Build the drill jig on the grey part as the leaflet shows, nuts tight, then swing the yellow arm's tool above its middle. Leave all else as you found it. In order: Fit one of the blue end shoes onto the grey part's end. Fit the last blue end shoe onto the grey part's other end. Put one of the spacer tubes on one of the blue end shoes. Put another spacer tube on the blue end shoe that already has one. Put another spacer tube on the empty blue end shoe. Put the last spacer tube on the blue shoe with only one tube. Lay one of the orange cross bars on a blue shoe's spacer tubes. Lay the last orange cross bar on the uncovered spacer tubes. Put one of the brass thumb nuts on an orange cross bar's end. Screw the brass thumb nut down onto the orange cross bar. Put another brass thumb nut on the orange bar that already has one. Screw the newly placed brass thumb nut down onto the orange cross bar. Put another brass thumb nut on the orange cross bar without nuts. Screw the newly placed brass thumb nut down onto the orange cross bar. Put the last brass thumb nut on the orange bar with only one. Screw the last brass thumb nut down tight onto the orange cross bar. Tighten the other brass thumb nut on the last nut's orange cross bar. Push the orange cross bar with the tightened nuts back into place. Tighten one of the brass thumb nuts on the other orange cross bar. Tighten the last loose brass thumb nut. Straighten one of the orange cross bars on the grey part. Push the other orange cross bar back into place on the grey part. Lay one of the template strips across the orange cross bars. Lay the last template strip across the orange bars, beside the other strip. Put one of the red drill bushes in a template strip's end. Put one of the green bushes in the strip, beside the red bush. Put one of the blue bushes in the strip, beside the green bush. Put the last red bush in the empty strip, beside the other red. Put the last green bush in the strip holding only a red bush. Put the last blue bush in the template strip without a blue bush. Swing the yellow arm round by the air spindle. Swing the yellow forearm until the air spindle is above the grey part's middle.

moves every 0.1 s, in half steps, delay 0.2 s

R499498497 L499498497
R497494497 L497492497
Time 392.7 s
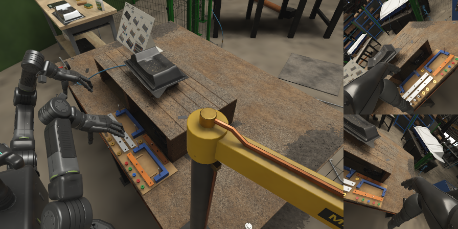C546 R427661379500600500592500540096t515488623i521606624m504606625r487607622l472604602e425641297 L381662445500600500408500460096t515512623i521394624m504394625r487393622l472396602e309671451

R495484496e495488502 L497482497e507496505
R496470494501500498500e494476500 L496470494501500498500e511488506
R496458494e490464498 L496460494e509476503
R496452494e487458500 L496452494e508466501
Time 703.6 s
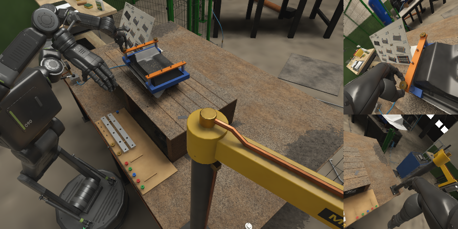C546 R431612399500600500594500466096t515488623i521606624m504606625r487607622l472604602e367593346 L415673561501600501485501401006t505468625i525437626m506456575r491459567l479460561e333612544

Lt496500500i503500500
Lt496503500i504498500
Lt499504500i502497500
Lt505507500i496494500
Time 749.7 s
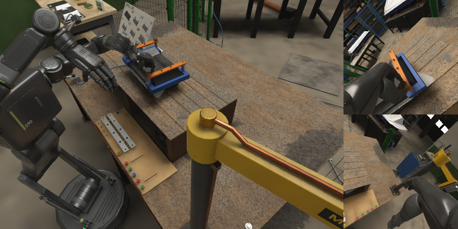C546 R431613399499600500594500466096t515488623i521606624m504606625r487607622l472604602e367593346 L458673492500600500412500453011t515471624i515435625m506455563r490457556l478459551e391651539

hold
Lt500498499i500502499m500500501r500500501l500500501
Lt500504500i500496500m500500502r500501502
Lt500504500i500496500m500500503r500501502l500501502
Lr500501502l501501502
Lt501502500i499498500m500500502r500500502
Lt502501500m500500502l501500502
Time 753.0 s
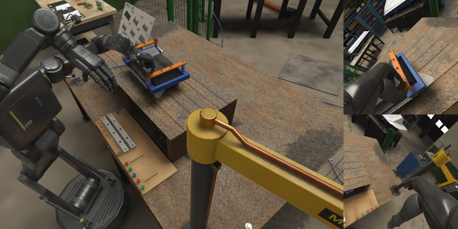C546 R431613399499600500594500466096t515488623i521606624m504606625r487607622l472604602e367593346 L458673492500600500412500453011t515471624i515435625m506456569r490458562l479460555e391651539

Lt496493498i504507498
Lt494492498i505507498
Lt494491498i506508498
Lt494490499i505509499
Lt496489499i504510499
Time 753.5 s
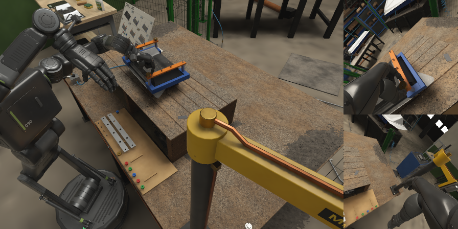C546 R431613399499600500594500466096t515488623i521606624m504606625r487607622l472604602e367593346 L458673492500600500412500453010t510471624i520436625m506456570r490458562l479460555e391651539

Lt497489499i502510498
Lt496496499i503503499
Lt496499500i503500500
Lt496501500i505498500
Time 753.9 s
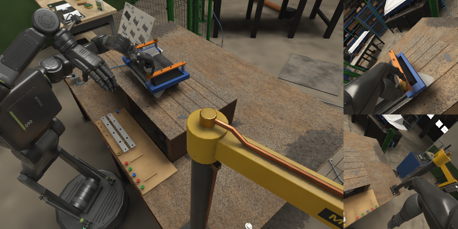C546 R431613399499600500594500466096t515488623i521606624m504606625r487607622l472604602e367593346 L458672492500600500412500453003t502466624i527440626m506456570r490458562l479460555e391651539

Lt498503500i502497500
Lt505506500i496494500
Lt512508500i488492500
Lt516507500i485494500
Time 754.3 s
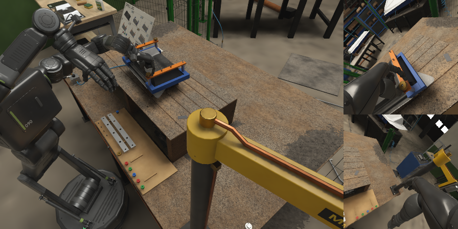C546 R431613399499600500594500466096t515488623i521606624m504606625r487607622l472604602e367593346 L458673492500600500412500453006t498468624i531438625m506456570r490458562l479460555e391652539

Lt512503500i489498500
Lt506497499i495503499
Lt502493499i499508499
Lt501491499i501509499
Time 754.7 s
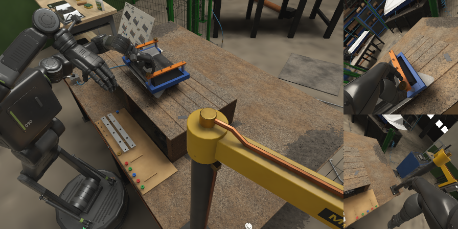C546 R431613399499600500594500466096t515488623i521606624m504606625r487607622l472604602e367593346 L458673492500600500412500453016t515474624i515431626m506456570r490458562l479460555e391651539

Lt499493499i501507499
Lt498493499
Lt497493498i503507498
Lt495492498i505507498
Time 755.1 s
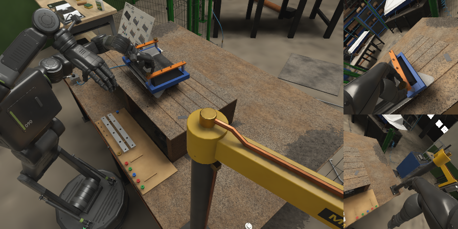C546 R431613399499600500594500466096t515488623i521606624m504606625r487607622l472604602e367593346 L458673492500600500412500453011t515471624i515435625m506456570r490458562l479460555e391651539

Lt494491498i506508498
Lt494490499i506509499
Lt495489499i504509498
Lt497489499i503510498
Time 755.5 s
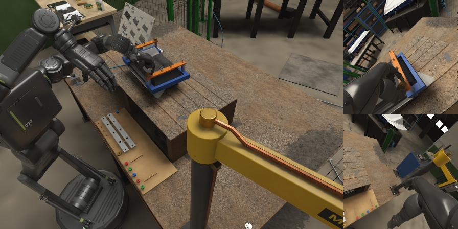C546 R431613399499600500594500466096t515488623i521606624m504606625r487607622l472604602e367593346 L458673492500600500412500453009t508470624i523437626m506456570r490458562l479460555e391651539

Lt499489499
Lt496497500i503502500
Lt495500500i504499500
Lt496502500i503498500
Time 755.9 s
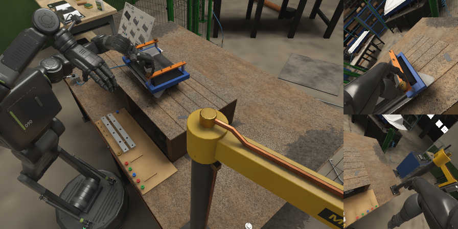C546 R431613399499600500594500466096t515488623i521606624m504606625r487607622l472604602e367593346 L458673492500600500412500453002t501465625i529440625m506456570r490458562l479460555e391651539

Lt502505499i499494500
Lt509508499i491492500
L496498499t515508499i485492500
Lt515506500i487496500
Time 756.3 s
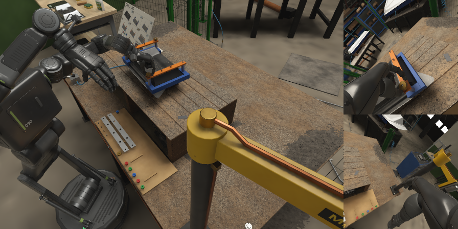C546 R431613399499600500594500466096t515488623i521606624m504606625r487607622l472604602e367593346 L458673492500600500412500453009t502469624i528435625m506456570r490458562l479460555e391651539

Lt509500500i493501500
Lt503494499i498506499
Lt501491499i501510499
Lt499492499
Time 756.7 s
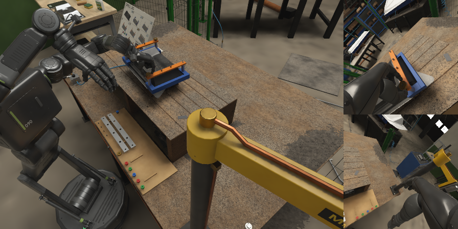C546 R431613399499600500594500466096t515488623i521606624m504606625r487607622l472604602e367593346 L458673492500600500412500453013t516472624i515433625m506456570r490458562l479460555e390651539

Lt498493499i501507499
Lt497493498i502507498
Lt496493498i504507498
Lt494492498i505508498
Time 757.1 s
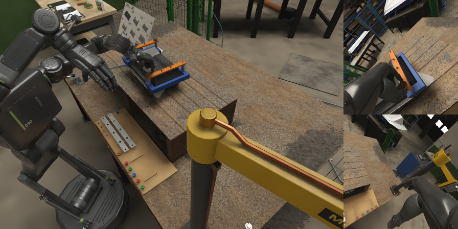C546 R431613399499600500594500466096t515488623i521606624m504606625r487607622l472604602e367593346 L458673492500600500412500453011t515471624i516435626m506456570r490458562l479460555e390651539

Lt494491499i506509498
Lt495490499i505510498
Lt496489499i504510498
Lt498489499i502510498
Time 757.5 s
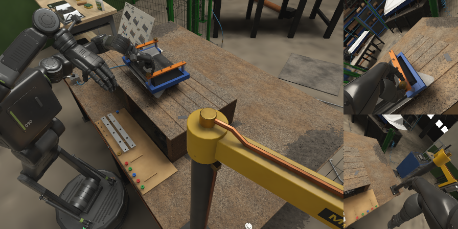C546 R431613399499600500594500466096t515488623i521606624m504606625r487607622l472604602e367593346 L458673493500600500412500453007t507469624i524437626m506456570r490458562l479460555e390651539

Lt496497500i502503500
Lt496500500i503500500
Lt496502500i504498500
Lt499504500i501496500
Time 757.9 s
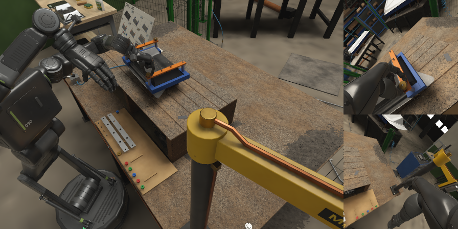C546 R431613399499600500594500466096t515488623i521606624m504606625r487607622l472604602e367593346 L458673493500600500412500453003t500465624i529440626m506456570r490458562l479460555e391651539

Lt506507500i494493500
Lt513508500i487492500
Lt515506499i485495499
Lt511502499i490499499
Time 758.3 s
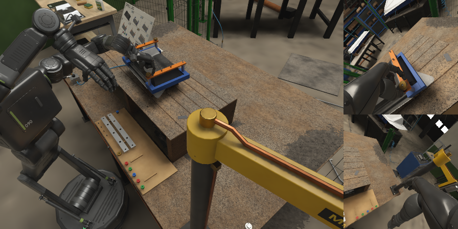C546 R431613399499600500594500466096t515488623i521606624m504606625r487607622l472604602e367593346 L458673492500600500412500453013t505472625i524433626m506456570r490458562l479460555e390651539

Lt505497499i496504499
Lt502492499i500508499
Lt501491499i501509499
Lt499493499
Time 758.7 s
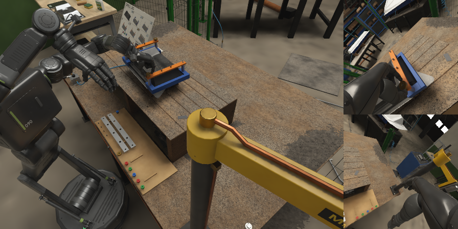C546 R431613399499600500594500466096t515488623i521606624m504606625r487607622l472604602e367593346 L458673493500600500412500453012t516472624i515434625m506456570r490458562l479460555e390651539

Lt498493499i502507499
Lt496493499i503507499
Lt495492499i505508499
Lt494491498i506509498
Lt494490498i506509498
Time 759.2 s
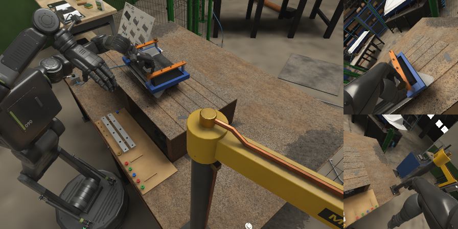C546 R431613399499600500594500466096t515488623i521606624m504606625r487607622l472604602e367593346 L458673492500600500412500453011t514471624i517435626m506456570r490458562l479460555e390651539

Lt495489499i504510498
Lt497489499i502510498
Lt499490499
Lt496499500i503502500
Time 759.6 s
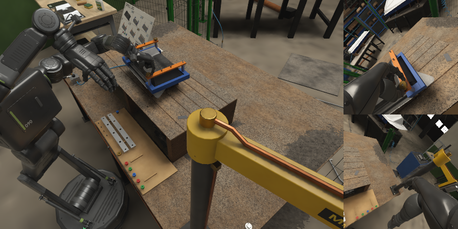C546 R431613399499600500594500466096t515488623i521606624m504606625r487607622l472604602e367593346 L458673493500600500412500453005t504467624i526438626m506456570r490458562l479460555e390651539

Lt495501500i505499500
Lt497503500i503498500
Lt503506500i497494500
Lt511508500i490492500
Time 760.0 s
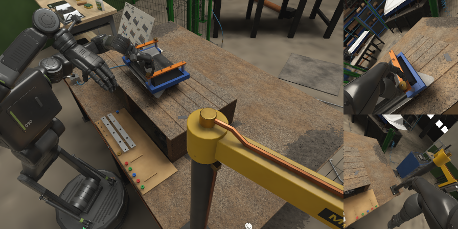C546 R431613399499600500594500466096t515488623i521606624m504606625r487607622l472604602e367593346 L458673492500600500412500453003t498466624i531440626m506456570r490458562l479460555e391651539

Lt515508500i485493500
Lt513504499i488497499
L499498497t508499499i494502499
Lt503493499i499507499
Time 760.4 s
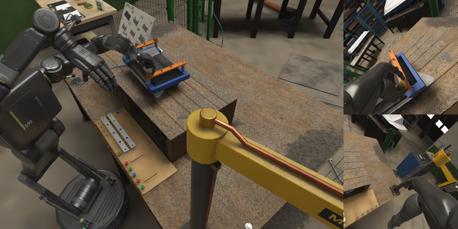C546 R431613399499600500594500466096t515488623i521606624m504606625r487607622l472604602e367593346 L458673493500600500412500453016t511474625i518431626m506456570r490458562l479460555e390651539

Lt501491499i501509499
Lt499492499
Lt498493499i501507499
Lt497493499i502507499
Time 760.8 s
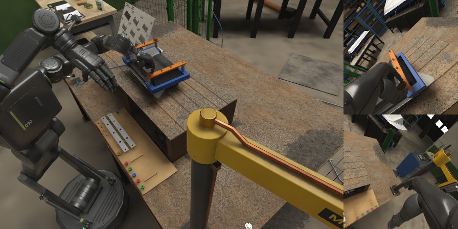C546 R431613399499600500594500466096t515488623i521606624m504606625r487607622l472604602e367593346 L458673492500600500412500453011t516471624i516435625m506456570r490458562l479460555e391652539

Lt495493498i504507498
Lt494492498i505508498
Lt494490498i506509498
Lt495489499i505509499
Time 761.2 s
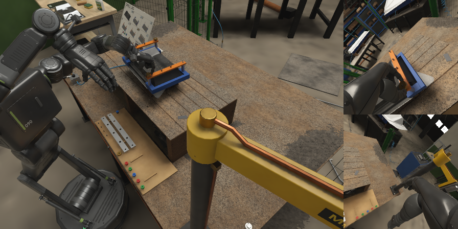C546 R431613399499600500594500466096t515488623i521606624m504606625r487607622l472604602e367593346 L458673492500600500412500453010t511471624i520436625m506456570r490458562l479460555e391652539

Lt496489499i503510498
Lt498489499i501509498
Lt496497500i503502500
Lt495500500i504499500
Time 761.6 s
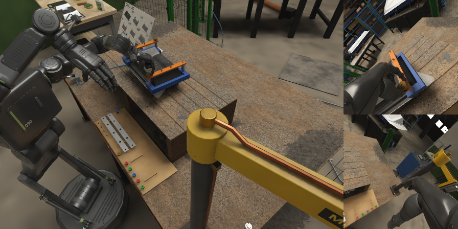C546 R431613399499600500594500466096t515488623i521606624m504606625r487607622l472604602e367593346 L458673492500600500412500453004t502466624i527440625m506456570r490458562l479460555e391652539

Lt496501500i504498500
Lt501504500i500495500
Lt508507500i493493500
Lt514508500i486493500
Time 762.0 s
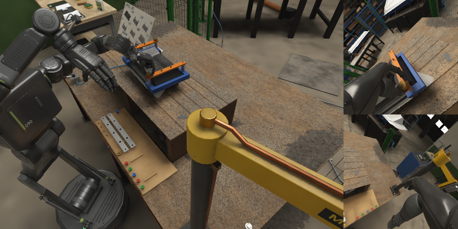C546 R431613399499600500594500466096t515488623i521606624m504606625r487607622l472604602e367593346 L458673492500600500412500453005t498467625i531438626m506456570r490458562l479460555e391652539

Lt515506499i486495500
Lt510501499i491500499
Lt504496499i497505499
Lt501492499i500509499
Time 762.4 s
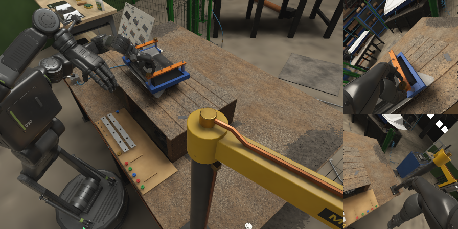C546 R431613399499600500594500466096t515488623i521606624m504606625r487607622l472604602e367593346 L458673492500600500412500453016t515474624i515431625m506456570r490458562l479460555e391652539

Lt499492499i501509499
hold
Lt497493499i502507499
Lt496493498i504507498
Lt495492498i506507498
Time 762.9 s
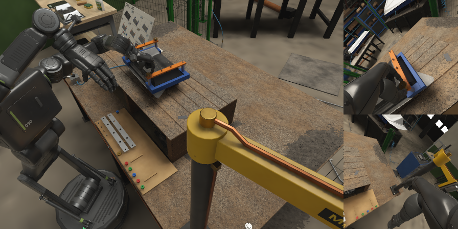C546 R431613399499600500594500466096t515488623i521606624m504606625r487607622l472604602e367593346 L458673492500600500412500453011t515471624i515435625m506456570r490458562l479460555e391652539

Lt494491498i506508498
Lt494490499i505509498
Lt496489499i504510498
Lt497489499
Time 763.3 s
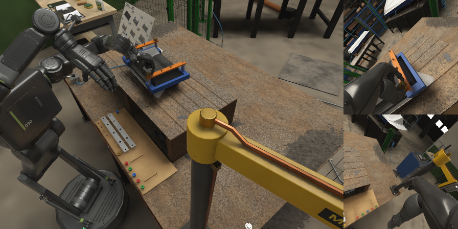C546 R431613399499600500594500466096t515488623i521606624m504606625r487607622l472604602e367593346 L458673492500600500412500453009t508470624i523437625m506456570r490458562l479460555e391652539

Lt496496500i503503500
Lt496499500i503500500
Lt496501500i505498500
Lt499503500i502497500
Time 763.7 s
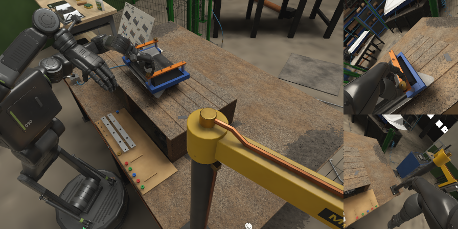C546 R431613399499600500594500466096t515488623i521606624m504606625r487607622l472604602e367593346 L458673492500600500412500453003t501466624i529440625m506456570r490458562l479460555e391652539

Lt505506500i496494500
Lt512508500i488492500
Lt515507500i484494500
Lt512503499i489498500
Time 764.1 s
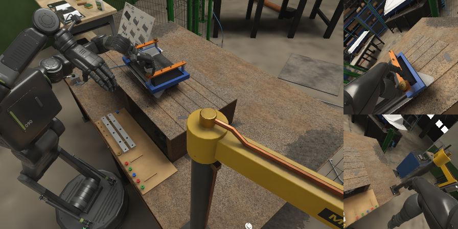C546 R431613399499600500594500466096t515488623i521606624m504606625r487607622l472604602e367593346 L458673492500600500412500453009t502470625i528435625m506456570r490458562l479460555e391652539

Lt506498499i495503500
Lt502493499i500508499
Lt501491499i501509499
Lt499493499i501507499
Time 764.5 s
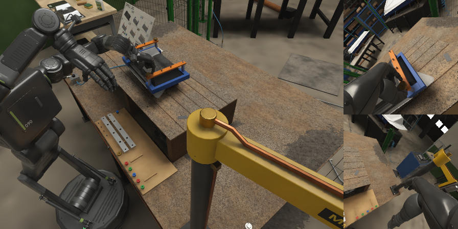C546 R431613399499600500594500466096t515488623i521606624m504606625r487607622l472604602e367593346 L458673492500600500412500453014t516473624i515433625m506456570r490458562l479460555e391652539

Lt498493499
Lt497493498i503507498
Lt495492498i504507498
Lt494491499i506508498
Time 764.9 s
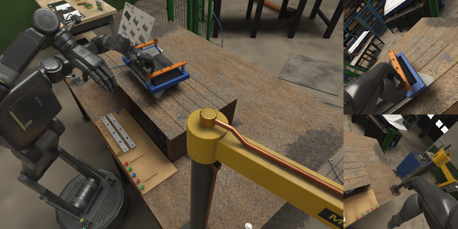C546 R431613399499600500594500466096t515488623i521606624m504606625r487607622l472604602e367593346 L458673492500600500412500453011t515471624i516435626m506456570r490458562l479460555e391652539

Lt494490499i506509498
Lt495489499i505510498
Lt497489498i503510498
Lt499490498
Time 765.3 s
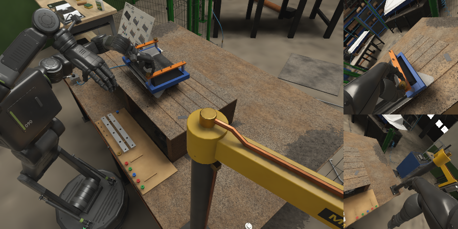C546 R431613399499600500594500466096t515488623i521606624m504606625r487607622l472604602e367593346 L458673492500600500412500453007t506468625i525438625m506456570r490458562l479460555e391652539

Lt496497500i502502500
Lt495500500i504499500
Lt496502500i503497500
Lt502505500i499494500
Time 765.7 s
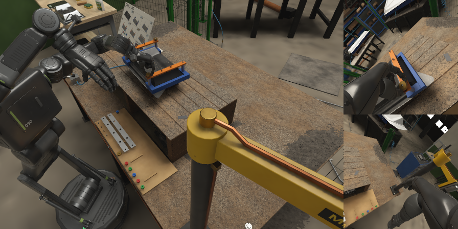C546 R431613399499600500594500466096t515488623i521606624m504606625r487607622l472604602e367593346 L458673492500600500412500453003t499466624i530440625m506456570r490458562l479460555e391652539

Lt509508500i491492500
Lt515508500i486493500
Lt514505500i487496500
Lt509500499i493501499
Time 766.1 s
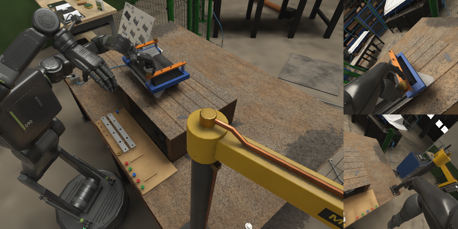C546 R431613399499600500594500466096t515488623i521606624m504606625r487607622l472604602e367593346 L458673492500600500412500453014t507473624i522432625m506456570r490458562l479460555e391652539

Lt504494499i498506499
Lt501491499i500509499
Lt499492499i501508499
Lt498493499
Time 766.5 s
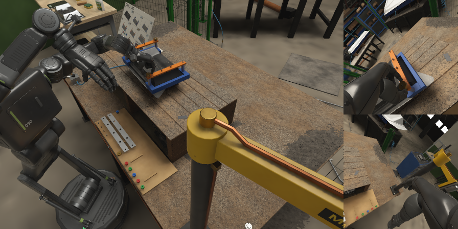C546 R431613399499600500594500466096t515488623i521606624m504606625r487607622l472604602e367593346 L458673492500600500412500453012t516471624i515434625m506456570r490458562l479460555e391652539

Lt497493499i502507499
Lt496493498i503507498
Lt495492498i505508498
Lt494491498i505508498
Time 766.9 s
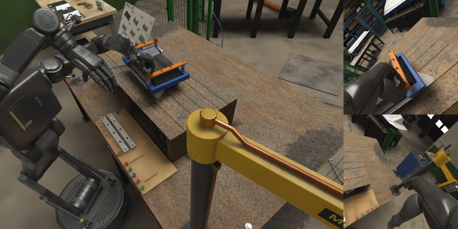C546 R431613399499600500594500466096t515488623i521606624m504606625r487607622l472604602e367593346 L458673492500600500412500453011t514471624i517435625m506456570r490458562l479460555e391652539

Lt494490499i505509499
Lt496489499i504509499
Lt498490499i503509498
Lt497497499i503502499
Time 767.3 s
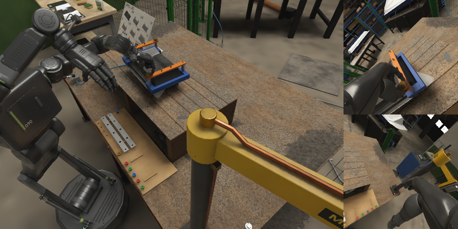C546 R431613399499600500594500466096t515488623i521606624m504606625r487607622l472604602e367593346 L458673492500600500412500453007t505468625i525438626m506456570r490458562l479460555e391652539

Lt496500499i503499499
Lt496502500i504497500
Lt499504500i500496500
Lt506506500i495494500
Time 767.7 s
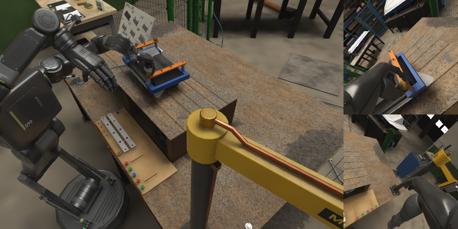C546 R431613399499600500594500466096t515488623i521606624m504606625r487607622l472604602e367593346 L458673492500600500412500453006t500468624i530438625m506456570r490458562l479460555e391652539

Lt512507500i488494500
Lt515505500i487495500
Lt510501500i491500500
Lt505496499i497505500
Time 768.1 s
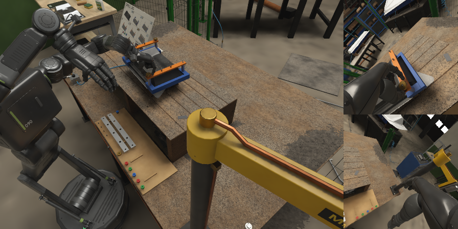C546 R431613399499600500594500466096t515488623i521606624m504606625r487607622l472604602e367593346 L458673492500600500412500453017t511475624i519431625m506456570r490458562l479460555e391652539

Lt501492499i500509499
Lt501491499i501509499
Lt499493499
hold
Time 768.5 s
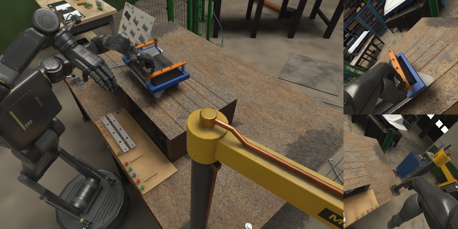C546 R431613399499600500594500466096t515488623i521606624m504606625r487607622l472604602e367593346 L458673492500600500412500453011t516471624i515435626m506456570r490458562l479460555e391652539

Lt498494498
Li502507498
Lt497493498
Lt497493499i502507498
Lt497493499i502506499
L496498499
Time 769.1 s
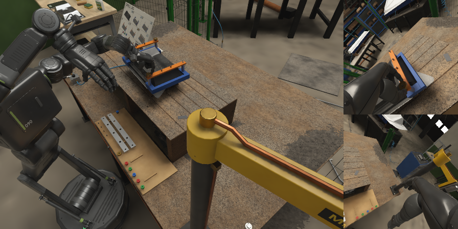C546 R431613399499600500594500466096t515488623i521606624m504606625r487607622l472604602e367593346 L458673492500600500412500453011t514471624i517435625m506456570r490458562l479460555e391652539

hold
Lt498501500i501499500
Lt498504500i502496500
hold
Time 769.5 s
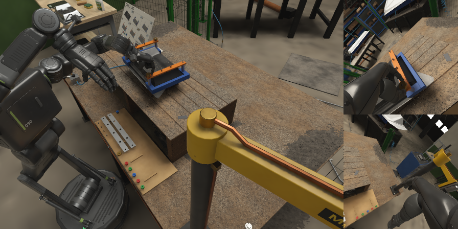C546 R431613399499600500594500466096t515488623i521606624m504606625r487607622l472604602e367593346 L458673492500600500412500453010t512471624i518435626m506456570r490458562l479460555e391651539

Lt501503500i499497500
Lt504502500i496498500
Lt505501500i495499500
Lt504499499i496501499
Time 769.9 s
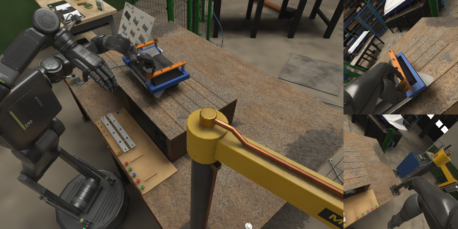C546 R431613399499600500594500466096t515488623i521606624m504606625r487607622l472604602e367593346 L458673493500600500412500453016t511475624i519431626m506456570r490458562l479460555e390651539

Lt503497499i499504499
Lt501493499i500507499
Lt500491499i501509499
Lt498492499i501508499
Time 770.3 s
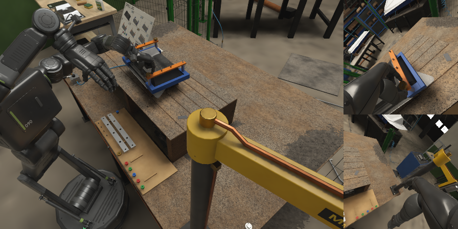C546 R431613399499600500594500466096t515488623i521606624m504606625r487607622l472604602e367593346 L458673492500600500412500453014t516473623i515432625m506456570r490458562l479460555e390651539

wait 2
L498498499
hold
Lt499494499
Lt498493499i502507499
Li502507498
hold
Lt499500500i500500499
Lt499503500i500497500
